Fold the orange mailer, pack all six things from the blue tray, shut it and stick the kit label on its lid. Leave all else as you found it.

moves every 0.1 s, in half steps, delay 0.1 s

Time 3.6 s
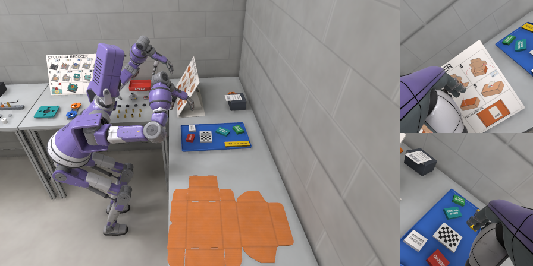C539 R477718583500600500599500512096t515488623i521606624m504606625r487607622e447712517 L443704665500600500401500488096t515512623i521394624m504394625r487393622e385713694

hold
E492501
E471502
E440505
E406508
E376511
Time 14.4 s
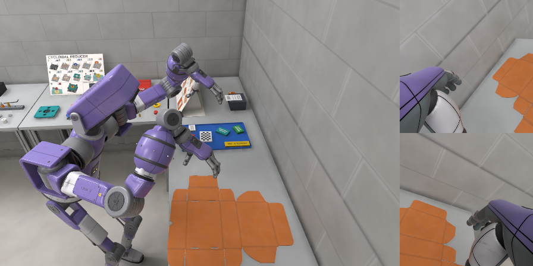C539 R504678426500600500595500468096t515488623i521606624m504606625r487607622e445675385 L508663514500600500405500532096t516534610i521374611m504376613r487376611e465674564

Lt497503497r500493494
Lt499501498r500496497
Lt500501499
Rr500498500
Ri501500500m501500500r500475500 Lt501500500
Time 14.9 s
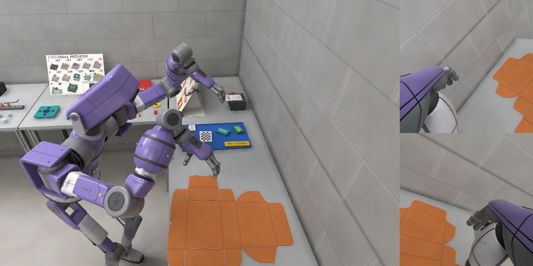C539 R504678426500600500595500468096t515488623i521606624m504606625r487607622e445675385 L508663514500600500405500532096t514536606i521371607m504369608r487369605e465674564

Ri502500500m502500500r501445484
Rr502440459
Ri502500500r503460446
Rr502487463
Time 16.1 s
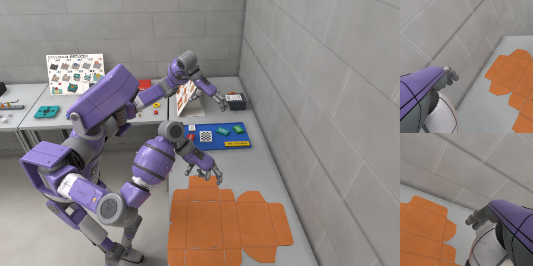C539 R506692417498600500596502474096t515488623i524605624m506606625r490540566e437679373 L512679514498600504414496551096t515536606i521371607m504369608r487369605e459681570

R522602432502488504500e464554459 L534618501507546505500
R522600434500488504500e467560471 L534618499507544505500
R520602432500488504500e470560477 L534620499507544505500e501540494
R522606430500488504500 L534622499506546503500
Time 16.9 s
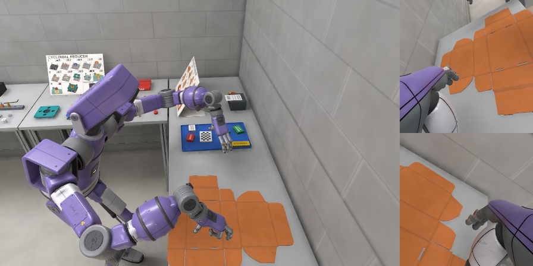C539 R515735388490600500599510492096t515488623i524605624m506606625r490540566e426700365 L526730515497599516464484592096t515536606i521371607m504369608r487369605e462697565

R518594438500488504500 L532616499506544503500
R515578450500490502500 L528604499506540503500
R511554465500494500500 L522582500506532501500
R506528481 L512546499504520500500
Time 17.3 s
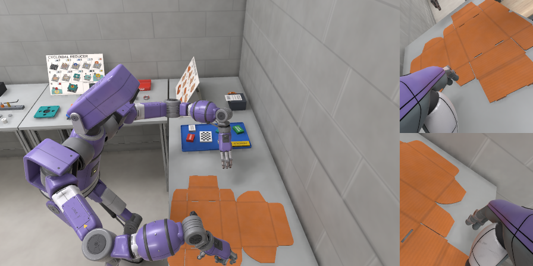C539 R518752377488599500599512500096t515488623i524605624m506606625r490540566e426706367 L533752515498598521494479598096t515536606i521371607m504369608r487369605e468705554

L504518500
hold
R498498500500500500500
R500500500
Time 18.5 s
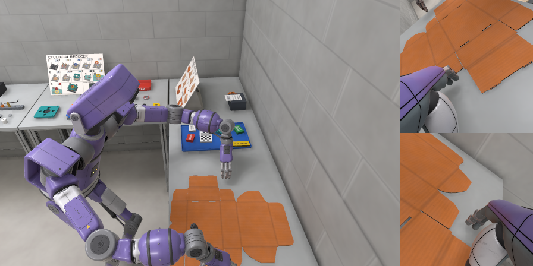C539 R518766376488599500599512501096t515488623i524605624m506606625r490540566e426710369 L534767514500597522500478597096t515536606i521371607m504369608r487369605e469709550

R498530502 L498530498
R498520500 L498520498
R500508498 L500510500
hold
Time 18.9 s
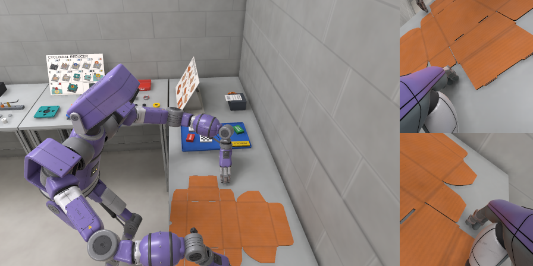C539 R518771376488599500599512500096t515488623i524605624m506606625r490540566e426712370 L534773513500598522499478598096t515536606i521371607m504369608r487369605e468711550

hold
R498504500 L498502500
R496504504 L494502499
R493504511 L488502499
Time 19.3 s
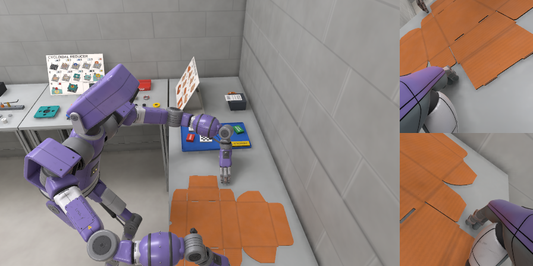C539 R517771376488599500599512500096t515488623i524605624m506607625r490540566e425713370 L533773513500598522499478598096t515536606i521371607m504369608r487369605e468711550

R490504517m501499500 L480504504
R488504521500498502500 L475504510m501501501
R486502523500496502500 L471502517502498502500
R486502525m501498501 L472502521
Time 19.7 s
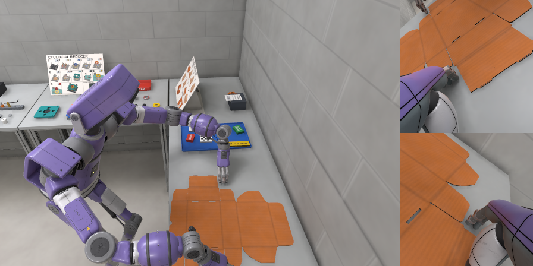C539 R516771379489599500599511500096t515488623i524605624m506607625r490540566e423714369 L529773514501598522499478598096t515536606i521371607m503368607r487369605e465712555

R486502525500496502500 L472502525502498502500m501503502
R486502525 L472502527502498502500m501503502
R486504525502496502500m501499501 L472502527502498500500
R486504525 L472504525502496500500
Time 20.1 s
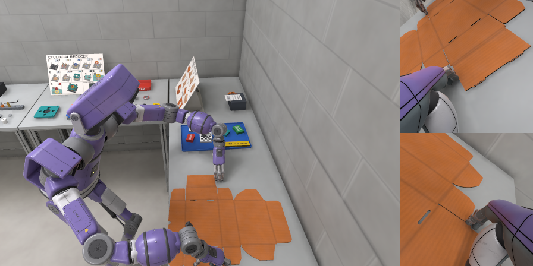C539 R513771384489599499599511502096t515488623i524606624m506606625r490540566e421715368 L524773519500598522497478598096t515536606i521371607m504368607r487369605e460710562

R486504525500496502500 L472504525m501503502
R486504525 L472504525502498502500
R484504526500496502500m501498500 L470504527502498502500m501504503
R484504526500496502500 L470504527502498502500
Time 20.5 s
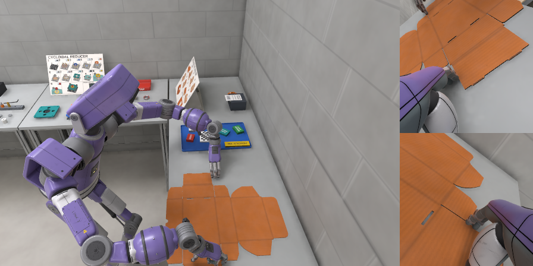C539 R510771389489599499599511504096t515488623i524606624m506607626r490540566e420716367 L519773523500598521495479598096t515536606i521371607m504369608r487369605e455708568

R484504526500496502500 L472504527502498502500
R486504527500496502500m501498500 L472504527502498502500
R486504527500496504500 L470504527502496502500
R486502525500496504500 L470504527
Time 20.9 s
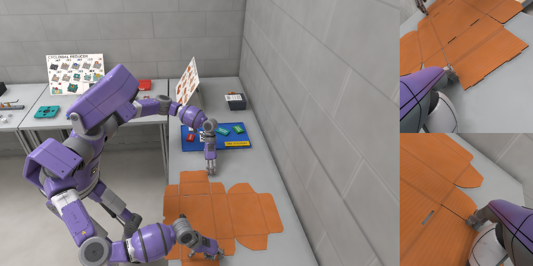C539 R508771394489599499599511506096t515488623i524606624m506606625r490540566e419717367 L513773528499598521493479598096t515536606i521371607m504369608r487369605e450705573

R488504523500496502500e500498498 L474504523504498502500
R490504521500496502500m501499501 L478504520
R493504513 L485504513
L493504509502500502500
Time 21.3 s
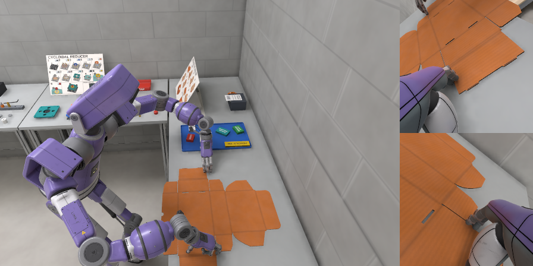C539 R505771398489599499599511508096t515488623i524606624m506606625r490540566e418716366 L508773532499598521491479597096t515536606i521371607m504369608r487369605e446702577

L498504502m501504501
Ri499500500
R500500502t500503501i500494502m501497501 L500500502
R502486502t500508501i500488501m500491500 L504486502m501502501
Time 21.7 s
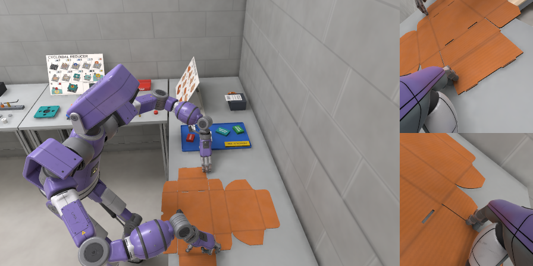C539 R505771398489599499599511508096t515488623i524605624m506606625r490540566e418716366 L508773533498598521491479597096t515536606i521371607m504372608r487369605e446702577

R501468506500498500500t500512501i500486501m500488500 L510470497m501501501
R484458522501500490500t500511500i500490499m500489499 L522464474504504500500m500498500
R458460542502500480500t500511500i500491500m500489500 L529472447504508500500m499497499
R431468561503502470500t500511500i500495500m500488500 L539482420506512501500e557530444
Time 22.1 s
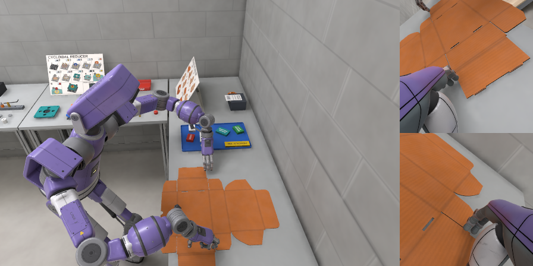C539 R502764403495600499600505509074t515502624i524590625m506592625r490540566e415716363 L512767528499597523494477597096t515536606i521371607m505371609r487369605e450703574

R415470576502502462500t500507500i500494500m500495500 L547488403506514501500
R402474588504500457500t500505500i500496500m500495500 L554494390508514499500
R400476592504500457500t500505500 L552498391508514499500
R402480592504502457500t501518499i500492500m500490499r500500498e433556512 L547498401506514499500
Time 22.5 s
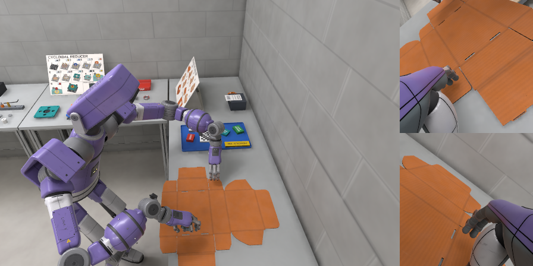C539 R484758420524597501597476508059t515510624i524583626m506584625r490540566e399724360 L522765507501596528504472596096t515536606i521371607m504370608r487369605e465710556

R408486591504502457500t500503500i500498500m500498500r499500500e438562528 L539498418504512498500
R414500592504500457500t500497500i500501500m500501500r500500501e436574544 L527498443504510498500
R419514596504500459500r500500501e432582563 L517498462
R423526598504500461500e430578573 L506500483
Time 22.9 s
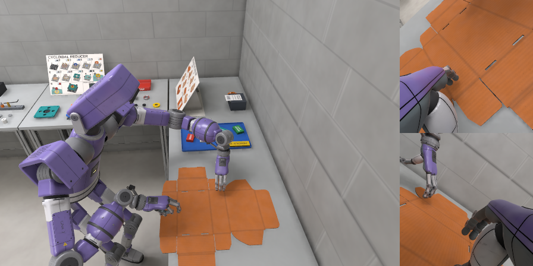C539 R468757438551586503585448506055t515513624i524582626m506583625r490540566e386738368 L528765494503595531510469595096t515536606i521371607m504370608r487369605e472711543

R425532599502500462500e433568577 L503500494
R434528585501500468500e442550568
R442518568502500474500e455532552
R466508539
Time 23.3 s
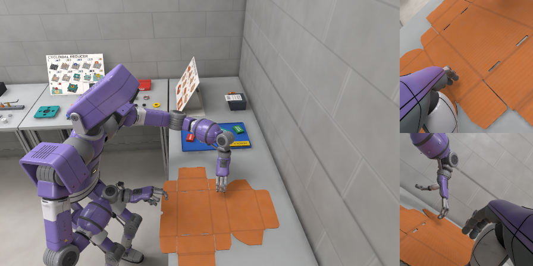C539 R454761455570571504571430504057t515511624i524583626m506583625r490540566e374749382 L529765493503595530510469595096t515536606i521371607m504370608r487369605e473711542

R486504517499498494500
hold
R500502500500500500500
hold
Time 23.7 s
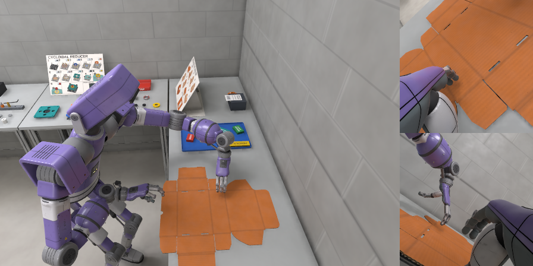C539 R453761458572569505569428504057t515511624i524583626m506583625r490540566e373750383 L529765493503595530510469595096t515536606i521371607m504370608r487369605e473711542

R502504500 L500502500
R504522500 L500508500
R506542501 L500516500
R510556503 L500524500
R518560504 L500526500
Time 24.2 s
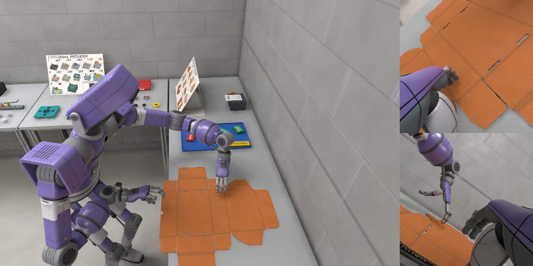C539 R454767458572569505569428504057t515511624i524583626m506583625r490540566e373750384 L529767493503595530510469595096t515536606i521371607m504370608r487369605e472712541

R535544505500502500500 L500524500
R547522504e534508515 L500518500
R547502504e537504509 L500512500
R540488502
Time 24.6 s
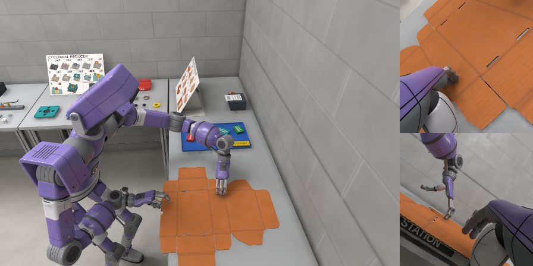C539 R461774459572569504569428504057t515511624i524583626m506583625r490540566e378752387 L529770493504596529510470595096t515536606i521371607m505371608r487369605e472713541

R526472502500500504500 Lm499498500
R514460501501500506500 Lm499498501
R510454499499500508500
R510452499499500508500
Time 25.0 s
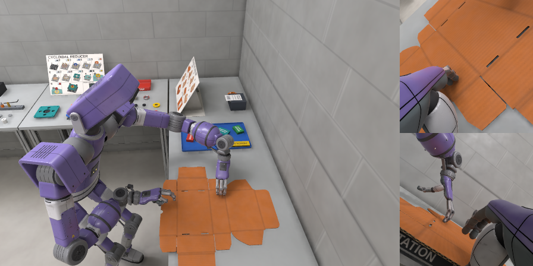C539 R465769459570571504571430503058t515510624i524583626m506583625r490540566e381752388 L529771493504596528510471595096t515536606i521371607m505371608r487369605e472713541

R514444501499500512500e532498501 Lm499497500
R520436500499500514500e545496506
R530422501500500518500t500502500e564496516
R540412502500500520500e583494528
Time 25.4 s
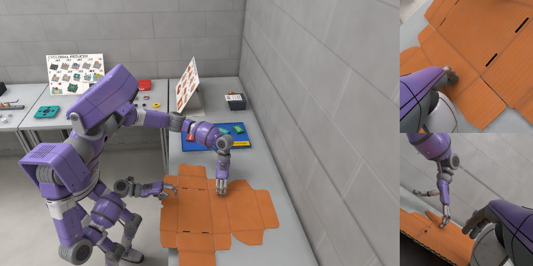C539 R468757459563577503577437504059t515509624i524583626m506583625r490540566e390751389 L529770493504596528510472595096t515536606i521371607m504371608r487369605e472713541

R549412503498500522500t500504500e598488537 Lm499497500
R557416505498500522500e604478542
R567418504498500522500e609468546 Lm499496500
R577422503498500524500t501505501e611456550
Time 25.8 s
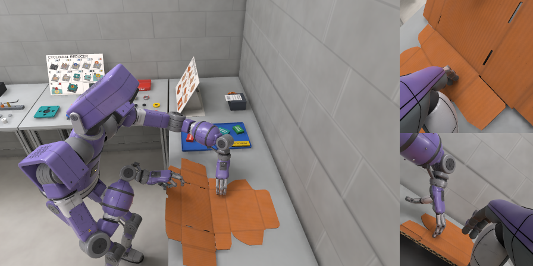C539 R478739460551586503586449505059t514509624i524583626m506583625r490540566e410747397 L529770493504596528510472596096t515536606i521371607m504370608r487369605e472713541

R585428504498500524500e607448548
R591434506498500524500e599438547
R593446505500500522500e591426530
R601452505500500522500e589404508
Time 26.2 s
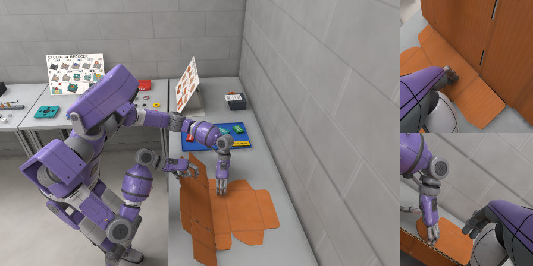C539 R494725461535594502594465506057t514511625i524583626m506583625r490540566e431734406 L529770493504596528510472596096t515536606i521371607m504370608r487369605e472713541

R603466504500500522500e580390493
R607472504498500522500t502503500e570388499
R605486504500500520500e557396509
R597494505500500518500t501503499e545400514
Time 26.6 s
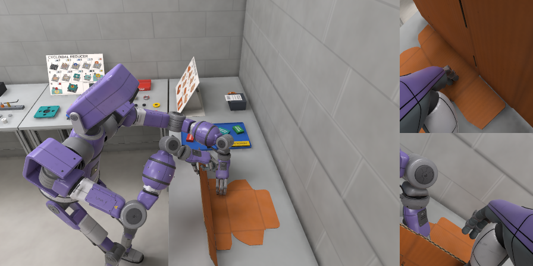C539 R514719462519598501598481506057t515511625i524583626m506583625r490540566e446712407 L529770493504596528510472596096t515536606i521371607m504370608r487369605e472713541

R576498501501502512500e531416511 Lm499497500
R548500500501502506500e517446506
R516502499t500501500e505476493
R490502499500500496500t500501500e498492478
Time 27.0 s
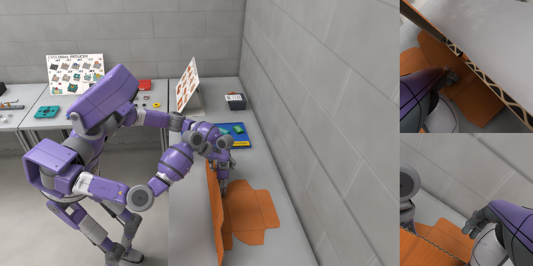C539 R527718462510600501599490505056t516512624i524583626m506583625r490540566e451699408 L529771493504596528510472595096t515536606i521371607m504369608r487369605e472713541

R457502496501500490500e488508453
R429504493500500484500t500501500e478524440
R407512493502500482500e470542437
R397518494502500480500e465548443 Lm500499500
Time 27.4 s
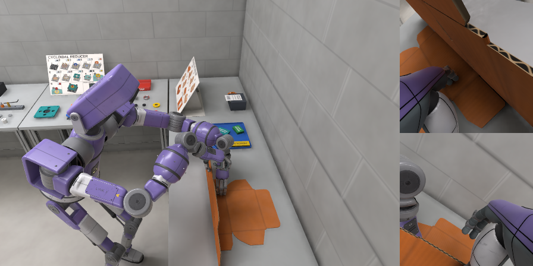C539 R517718462518598501598481505056t516512624i524583626m506583625r490540566e447703397 L529771493504596528510472595096t515536606i521371607m503369608r487369605e472713541

R399526493502500480500e463550451 L498508504
R409530494500500480500t499500500e464544461 L499504514504500502500
R429528497501500486500 L500496540500498502500
R452520499499500492500 L501484570494494501500m501502501
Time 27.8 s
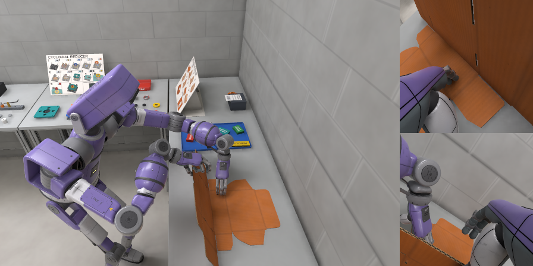C539 R498723461533594502594467505057t515512624i524583626m506583625r490540566e440712389 L529771495503596528510472595096t515536606i521371607m503366607r487369605e471713544

R470516499500500496500 L503478594490492501500m501502501
R476514500500500496500t500499500 L504480608490490501500
R474518498500500496500 L507486616490488501500m500501500
R466522497500500496500 L508492612490484501500m500501500
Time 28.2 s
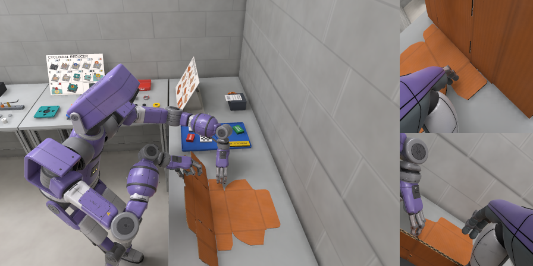C539 R492726460537593502593463505057t515511624i524583626m506583625r490540566e437716387 L529767514501598522504478598096t515536606i521371607m504369608r487369605e465710556

R460526498499500494500 L512502587492474501500
R458526498501500494500 L519510554494464501500e488492519
R460526498501500494500e475532494 L524520518496456500500
R459526496500500496500 L528524499498452498500
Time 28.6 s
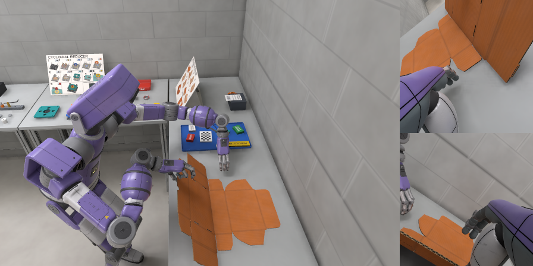C539 R484731460541591503591459505058t515510624i524583626m506583625r490540566e432721385 L532768530497599516484484597096t515536606i521371607m504369608r487369605e462709560

R458528498499500494500 L523524490498458498500
R460526498499500494500 L517514492498470498500
R458530498499500494500 L510508495
R460534498501500494500 L504504498500494498500
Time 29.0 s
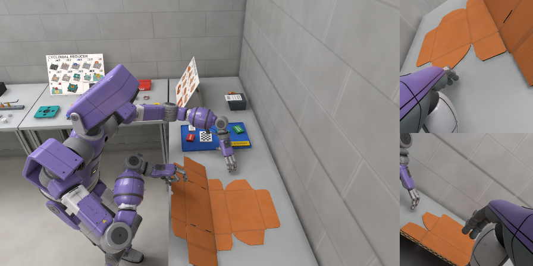C539 R475736459545589503589455505058t515510624i524583626m506583625r490540566e427727384 L537772528494599513458486590096t515536606i521371607m504369608r487369605e462711560

R464542499501500492500
R464552499499500492500e467524489 L500500500500500500500
R464560499499500492500e463524489
R468568497501500490500e457526488
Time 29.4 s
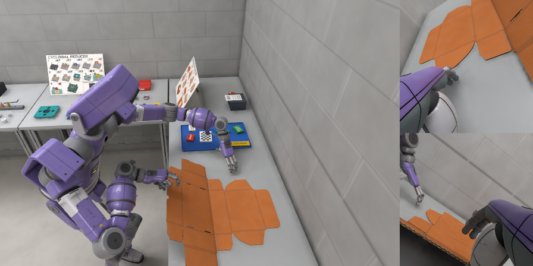C539 R468745459550586503586450505058t515510624i524583626m506583625r490540566e420732382 L537772528494599513458486590096t515536606i521371607m504369608r487369605e461711560

R472576497501500490500e453528488
R474580498501500488500e455526492
R478578500501500488500e459522496
R484578500501500488500e466520499
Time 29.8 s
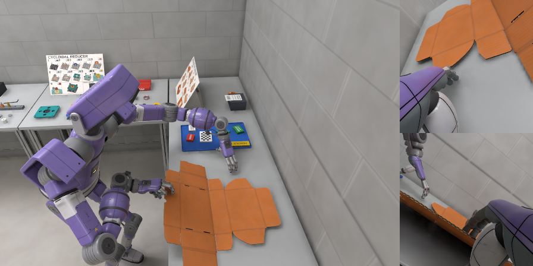C539 R462761459557582503582443504058t515510624i524583626m506583625r490540566e411738380 L537772528494599513458486590096t515536606i521371607m504369608r487369605e462711560

R492572499501500490500e472518503
R498566500501500490500e480516506
R500554500e487514507
R500542500500500496500e493510507
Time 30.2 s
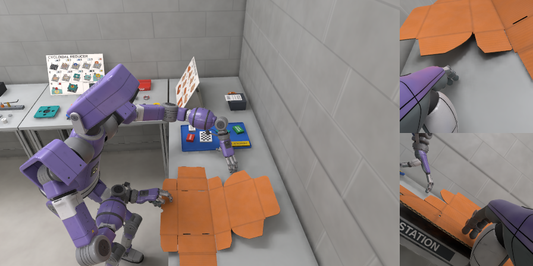C539 R461775459563577504577437504058t515510624i524583626m506583625r490540566e406741381 L537772528494599513458486590096t515536606i521371607m504369608r487369605e462711560

R502530500
R502522500
hold
Ri500498500m500497501
